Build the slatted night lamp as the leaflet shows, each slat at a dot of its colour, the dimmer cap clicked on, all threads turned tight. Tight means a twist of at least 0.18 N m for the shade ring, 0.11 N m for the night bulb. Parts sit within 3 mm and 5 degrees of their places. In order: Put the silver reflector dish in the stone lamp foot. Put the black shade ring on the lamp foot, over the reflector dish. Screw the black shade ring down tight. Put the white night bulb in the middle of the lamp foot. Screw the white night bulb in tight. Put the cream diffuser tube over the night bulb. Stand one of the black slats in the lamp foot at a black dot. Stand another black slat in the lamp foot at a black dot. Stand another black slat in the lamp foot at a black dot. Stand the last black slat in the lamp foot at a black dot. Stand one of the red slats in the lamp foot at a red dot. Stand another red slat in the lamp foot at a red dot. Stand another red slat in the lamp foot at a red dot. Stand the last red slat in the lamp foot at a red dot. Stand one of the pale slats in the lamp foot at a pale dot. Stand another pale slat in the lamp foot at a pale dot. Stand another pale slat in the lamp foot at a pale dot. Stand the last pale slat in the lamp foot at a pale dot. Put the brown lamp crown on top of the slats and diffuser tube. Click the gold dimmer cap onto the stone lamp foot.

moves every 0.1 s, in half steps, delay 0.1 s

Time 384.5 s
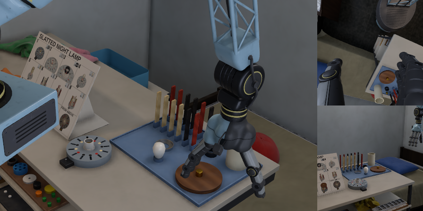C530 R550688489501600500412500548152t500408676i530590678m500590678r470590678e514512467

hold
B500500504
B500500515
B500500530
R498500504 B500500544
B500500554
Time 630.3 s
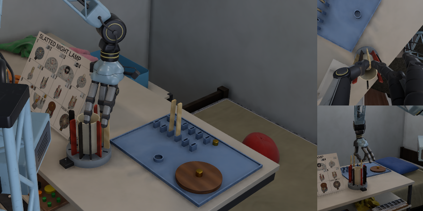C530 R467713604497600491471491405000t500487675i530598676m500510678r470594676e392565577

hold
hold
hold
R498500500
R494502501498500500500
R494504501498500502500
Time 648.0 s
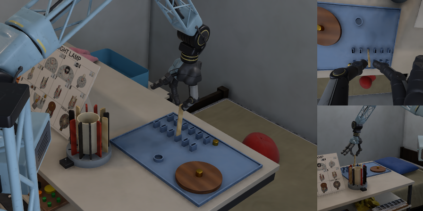C530 R531721635494600507435490575014t500480676i530622659m500517678r470622659e483576560

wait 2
Rt500502500i500502498m500499500r500503497
Rt500505500m500496500
hold
Rt500505500i500503497m500496500r500503497
Rt500505500m500496500
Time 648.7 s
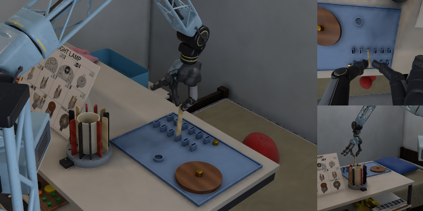C530 R531721634494600507435490575008t500484676i530621660m500514678r470621660e483576560

Rt500505500m500496500
Rt500503500m500499500
Rt500505498i500502498m500492497r500503497
Rt500509495i500499501m500484492r500499501
Rt500513493i500495504m500478489r500495504
Ri500493506r500493506
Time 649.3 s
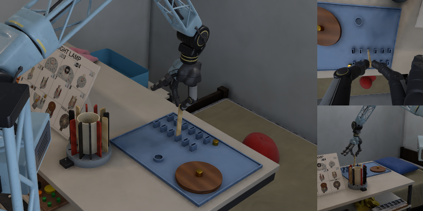C530 R531721634494600507435490575002t500487676i530620661m500512678r470620661e483576560

R496500504t500513494i500492506r500492506
R493500507i500493505r500493505
Ri500495503r500495503
R500496502
R500482500
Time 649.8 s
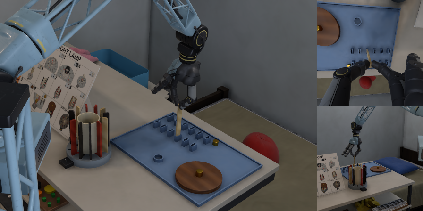C530 R530721636494600507435490575000t500488675i530607671m500511677r470607671e482576561

R500464500i500503498r500503498e486476497
R500452500
R498448500
R496440500
R488434497500502500500
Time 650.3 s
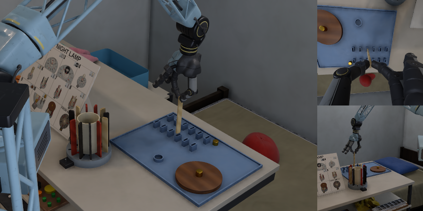C530 R530712636494600507435490575000t500488675i530604673m500511677r470604673e480570559

R477432493
R463434488500504500500
R449436485498506500500
R434440481498508500500
R416444475500510500500
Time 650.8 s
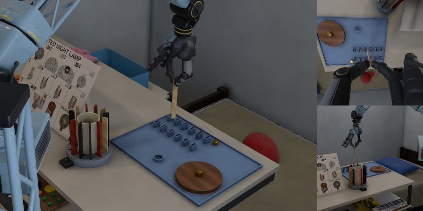C530 R523694633495600508437490577000t500488675i530604673m500511677r470604673e472555554

R403448469500512502500
R393456466498516502500
R385464466498518502500
R379470465498520500500
R379474463498520500500
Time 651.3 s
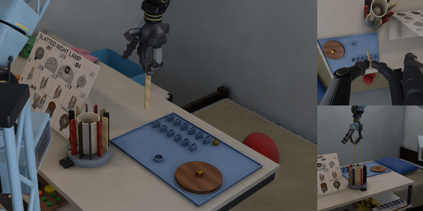C530 R497682625495600509447490584000t500488675i530604673m500511677r470604673e455537546

R377478463498520502500
R377480463500522502500e419456469
R379480463500520500500
R379482463498518500500
R391490466498516502500
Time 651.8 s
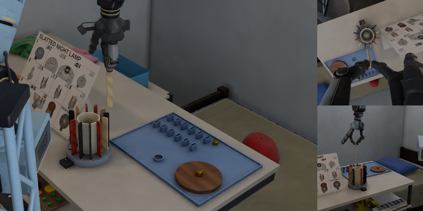C530 R464676615497599510465490593000t500488675i530604673m500511677r470604673e433523537

R405500470498514502500
R416516473498510500500
R428534478500508500500
R445554484
R463568488498502502500
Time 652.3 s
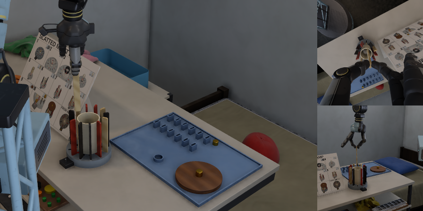C530 R439678607499599510476490597000t500488675i530604673m500511677r470604673e420519533

R479586494
R488600497500502500500
R496604498
R500596498
R500576498
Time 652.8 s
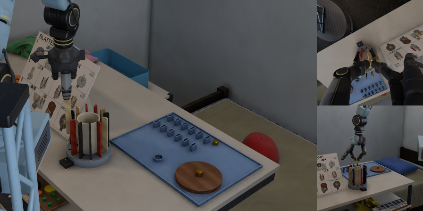C530 R433702606499600509478491597000t500488675i530604673m500511677r470604673e421530549

R500552500
R500526500
hold
hold
hold
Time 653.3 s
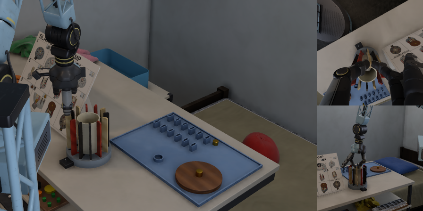C530 R433714606498600509478491597000t500488675i530604673m500511677r470604673e425538558

hold
R504500498500498502500
R508502497502496502500
R508504497
R504506498
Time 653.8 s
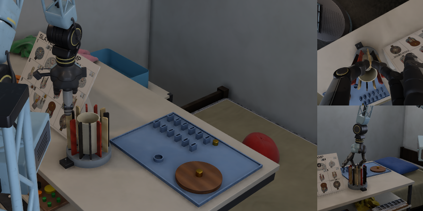C530 R434714606498600510477490597000t500488675i530604673m500511677r470604673e427538557

R500508500
R500508500
R500510500
R500512498
R500498500
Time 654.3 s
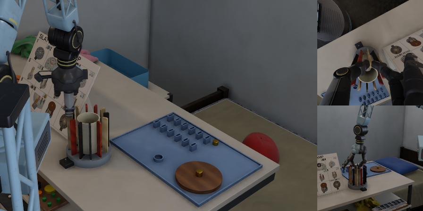C530 R435716606497599510476489597000t500488675i530604673m500511677r470604673e428539558

R500498500
hold
hold
hold
hold
R500494498
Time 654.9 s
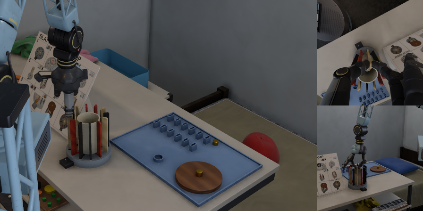C530 R435716606497599510476490597000t500488675i530604673m500511677r470604673e428539558

R500490498
R500492500
hold
hold
hold
hold
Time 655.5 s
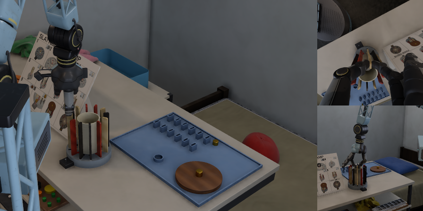C530 R435714605497599510476490597000t500488675i530604673m500511677r470604673e428538557

R500502498
R498506498498500498500
R498508500
R498510502
R500510500
R502510498
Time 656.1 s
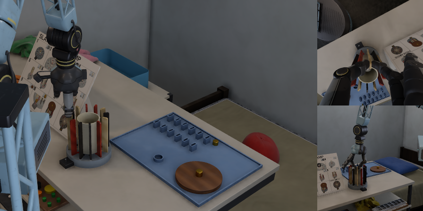C530 R434716605498600509476491597000t500488675i530604673m500511677r470604673e427539559

R500510498
R498510500
R500506500
hold
hold
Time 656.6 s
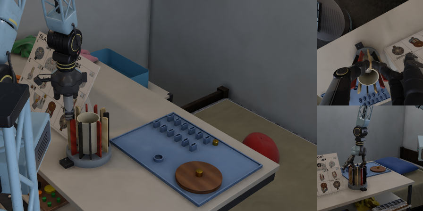C530 R434718605498600509476491597000t500488675i530604673m500511677r470604673e427541560

hold
Rt500506498i500502499m500489496r500502499
Rt500499500i500501500m500499500r500501500
Rm500501500
hold
Rt500500499m500501499
Rt500499499i500502499r500502499
Rt500498500m500501500
Rt500498500m500501500
R500496500
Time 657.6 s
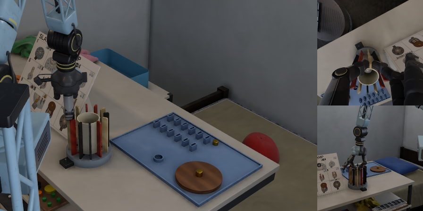C530 R434718605498600509476491597006t500485675i530605672m500514677r470605672e427541560

R500488500t500498500i500507495r500507495
R500480500i500510493r500513491
R500476500t500498501r500513490
R500476500i500509493m500501501r500510492
R500476500i500507494r500508493
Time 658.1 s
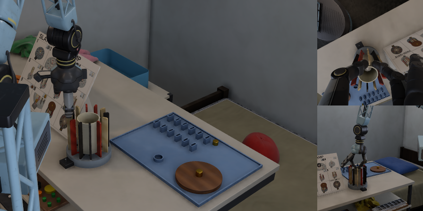C530 R434715605498600509476491597008t500483675i530614666m500515677r470616665e426539558

R500480500r500506495
R500490498i500505496
Ri500505496r500502498
Ri500505496
Ri500505495
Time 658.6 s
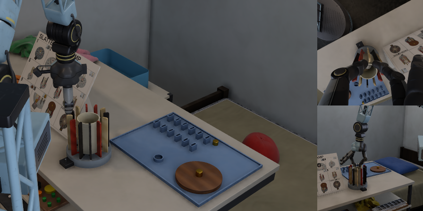C530 R434711605498600509476491597011t500482676i530620662m500516678r470624657e425536555

hold
R504492500t500497500i500503497m500503500
R514480498t500493500i500503497m500506500
R535476492t500490500i500503497m500510500
R560484484t500489500m500510500
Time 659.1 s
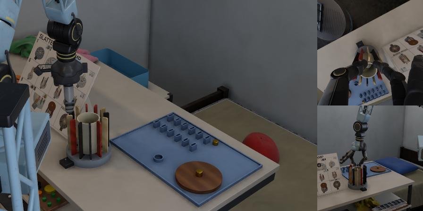C530 R436709605498600509476491597015t500480676i530620661m500518678r470624657e426535554

R585500481498502502500i500503497
R605512479i500503497m500504500
R615520476496500500500i500503497
R618524472i500503497
R618526472i500503497
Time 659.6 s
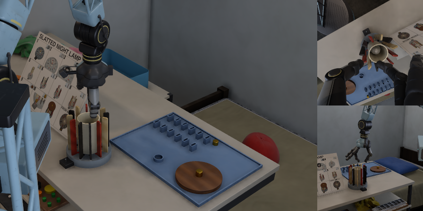C530 R459709600498600508477492597035t500470676i530618663m500528678r470624657e442536550

R618528472496502500500
R620526473i500505496
R615528474496500498500i500506495e565532497
R618526472496500498500e563534497
R617528474i500505496e565538493
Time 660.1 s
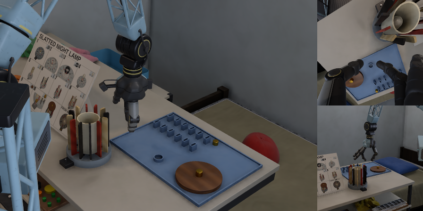C530 R490717593498600504477495597036t500469676i530618663m500528678r470624657e463543548

R617530474498500498500i500505496e568542489
R616532472496500498500
R613536474i500503497
R611540476498502500500
R605544475i500503497
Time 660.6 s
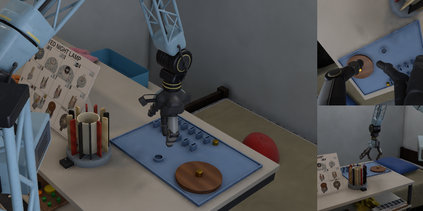C530 R521725586499600501477499597036t500469676i530622659m500528678r470624657e482555546

R595550478498500498500i500504496
R576554482
R556554488
R535550492i500505496
R517546496
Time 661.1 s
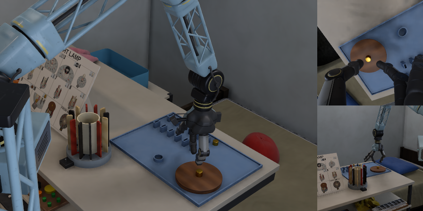C530 R545738580499600499477500597036t500469676i530622660m500528678r470624657e497571544

R504532500i500503497
R500516500
R500502500
hold
hold
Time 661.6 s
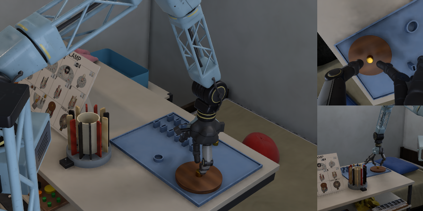C530 R547746580500600500478500597036t500469676i530625657m500528678r470624657e500577544

hold
R500514500
R500530502
R500536502
R500530502
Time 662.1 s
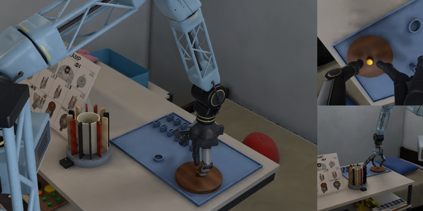C530 R547750580500600500477500597036t500469676i530625656m500528678r470624657e501580545

R500516500
hold
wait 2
Rt500504500m500496500
Rt500508500m500492500
Rt500511500m500489500
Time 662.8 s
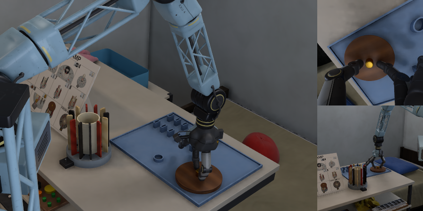C530 R547753580500600500477500597035t500470676i530625656m500528678r470624657e502583546

Rt500502499m500498499
Rt500506498i500497503m500492497r500498502
Rt500510496i500493506m500483493r500494505
Rt500518493m500473488r500493506
Ri500492506r500492506
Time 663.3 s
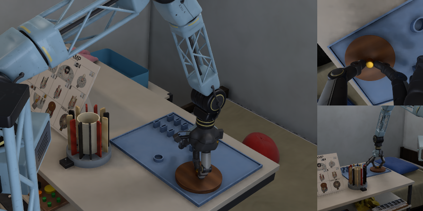C530 R547753580500600500477500597019t500477675i530623659m500519677r470623659e502583546

Rt500518493i500492506m500474488r500492506
Ri500492506r500492506
R500488500i500492505r500492505
R498470500i500492505r500492505
R494448501i500492505r500492505
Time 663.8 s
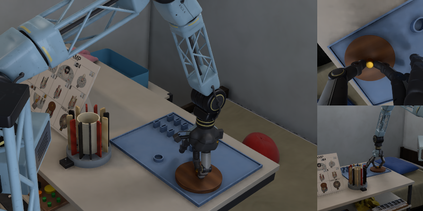C530 R547752580500600500477500597017t500478675i530611668m500518677r470611668e502583546

R487430505i500492505r500492505
R477422508500498500500i500492505r500492505
R463424512500496500500i500493503r500493504
R448426517500494500500
R433428521498490500500
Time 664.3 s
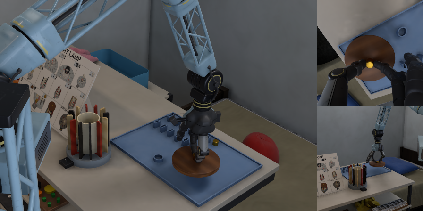C530 R542735581500600500476500597017t500478675i530599675m500518677r470599675e495568543

R417432525498488502500i500497501e432436511
R404438530498484502500
R396446533500482502500
R390452534500478502500
R386458534498476502500
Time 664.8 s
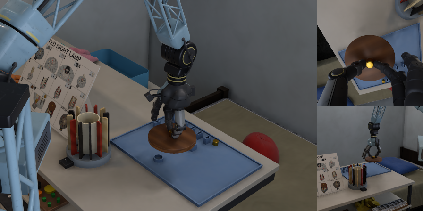C530 R520718589500600500464500593017t500478675i530595676m500518677r470597676e478551545

R384464536498474500500
R383468538500476500500
R383470538500476502500
R382472536498476502500
R380474535498476500500
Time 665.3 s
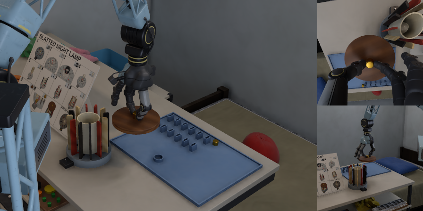C530 R489708598500600500444500583017t500478675i530595676m500518677r470597676e459540547

R382478536500478500500
R388482536500482502500
R402492532500484502500
R421502526500488500500
R444512516500494500500
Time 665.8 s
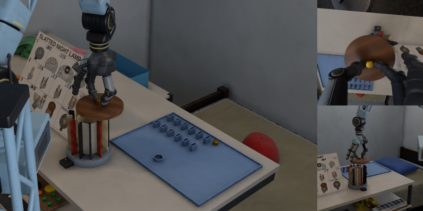C530 R458704607500600499429501571017t500478675i530595676m500518677r470597676e442536551

R471522509
R490522503e496514518
R498512500e499508510
Re500502502
hold
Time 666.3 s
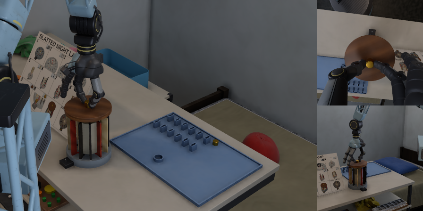C530 R450708610500600499428501569017t500478675i530595676m500518677r470597676e437538555

hold
R502502500
R500506498502500502500
R500510498
R502510498
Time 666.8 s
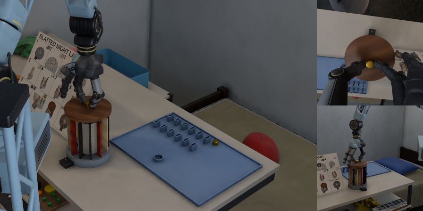C530 R450709610500600500428500569017t500478675i530595676m500518677r470597676e438539555

R500510498
R500510498
R500508498
R500508500
R500508500
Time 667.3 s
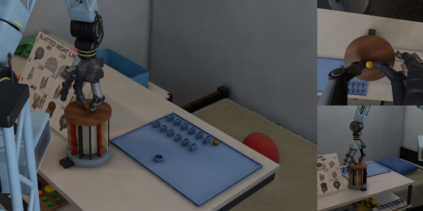C530 R450711609499600500428500569017t500478675i530595676m500518677r470597676e439540557

R500510500
R500508500
R500506500
hold
R500498500
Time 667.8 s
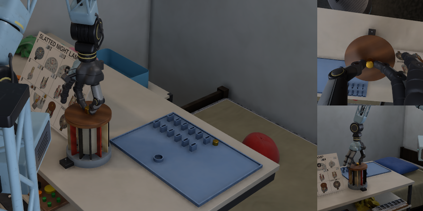C530 R450714609499600500428500569017t500478675i530595676m500518677r470597676e440542558

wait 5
R500500500t500513496m500481493r500499500
Rt500504499m500494498r500499500
Rt500499500m500501500r500501500
Rr500501500
Rt500499500
Rt500499500m500500499
Rt500497500m500503500
Rt500496500m500504500
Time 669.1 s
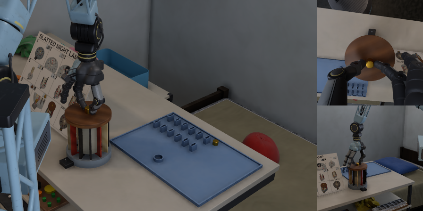C530 R450714609499600500428500569022t500476676i530595676m500521677r470598676e440542558

hold
Ri500513493m500503500r500512493
R500496500i500520489r500515491
R500484500t500499500i500518490m500502501r500516490
R500472500i500515490r500514490
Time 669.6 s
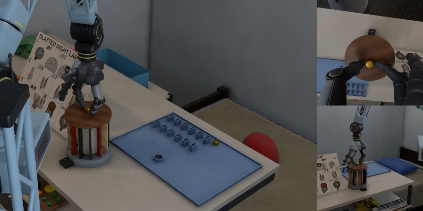C530 R450713609499600500428500569029t500472676i530608669m500525677r470608670e440542558

R500464498i500512491r500513490
R500468498i500510492r500510492
R500480500
Ri500503497r500503497
hold
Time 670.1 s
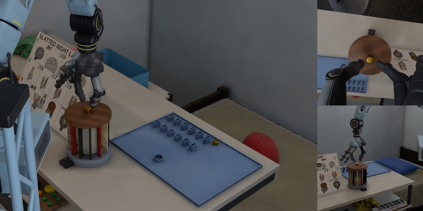C530 R450706609499600500428499569031t500472676i530623658m500526678r470623658e439537553

Ri500501499
Rt500499500m500501500
Rt500489504m500511503
Rt500468507m500532505
Rt500447503m500546503
Rt500445497m500547498
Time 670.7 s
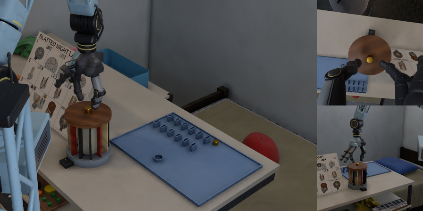C530 R450706609499600500428500569066t500456681i530625657m500545683r470625657e439537553

Rt500461494m500538495
Rm500522495
Rt500491496
Rt500495498
R502498500t500499499m500499500
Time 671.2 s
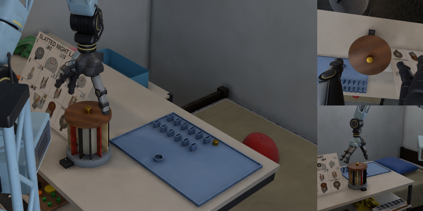C530 R450706609499600500428500569152t500410677i530625657m500590678r470625657e439537553

R506490501t500504500m500495500
R510482501t500508500m500492500
R518480504502502500500t500510500m500490500
R526486505502504500500t500510499m500490499
R533492508502506498500t500509499m500489499
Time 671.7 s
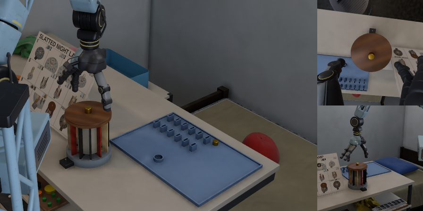C530 R453703610499600501428499570140t500417676i530625657m500580679r470625657e439535551

R543498509502506498500t500507500m500489500
R555508510502508498500t500506500m500489500
R565518511502512496500t500506500m500489500
R571524514505514494500t500507500m500489500
R571526516505516494500t500508499m500489500
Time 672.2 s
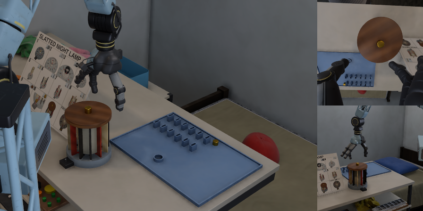C530 R467705613502600502434499575113t500427676i530625657m500563678r470625657e445538552

R575524514505518494500t500508499m500488500
R579526512505518492500t500509500m500488500
R579526514507518491500t500509500m500488495
R577526514507520491500t500509500m500488490
R575524516505520490500t500509500m500488485
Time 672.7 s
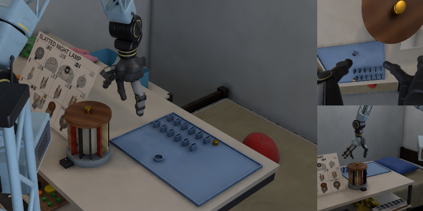C530 R488712617508599506448499585083t500439676i530625657m500545676r470625657e452545557

R577526516505520490500t500509500m500490487
R575526516505522490500t500510499m500490491
R577526514505522490500t500510495m500490496
R577526514505522490500t500511490m500490499
R577526514505522488500t500511486m500495500
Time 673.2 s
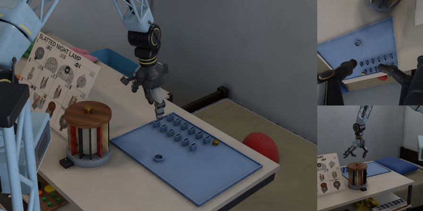C530 R511719621518598508468498595050t500454672i530625657m500527660r470625657e457557565

R577526516503520488500t500511486m500496500
R575526516503520488500t500510490
R575528514503520490500t500508495
R575528514503520490500t500507499
R577530514503520490500t500506501
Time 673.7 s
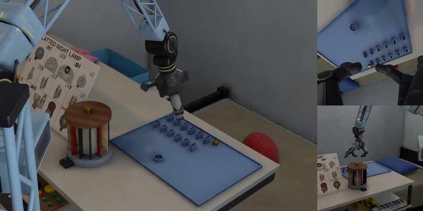C530 R530726625526596506485498599032t500468657i530625657m500523660r470625657e458568571

R575532516501518490500t500503501e498566534
R573534516501516490500t500503500i500498502m500497499r500498502e503570532
R571536516501516490500t500501500i500501500m500501500r500500501
R567538513501514492500i500500501m500499499
R565538513501512492500t500502500i500501499m500501501
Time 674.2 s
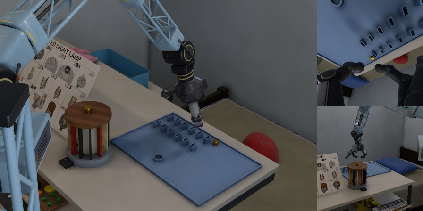C530 R550735629534594501501498600027t500473658i530625657m500522660r470625657e461585578

R559538512501510494500
R553538510501508494500r500501499
R542540506500506496500i500504497
R531540507502504496500
R524538505i500503497
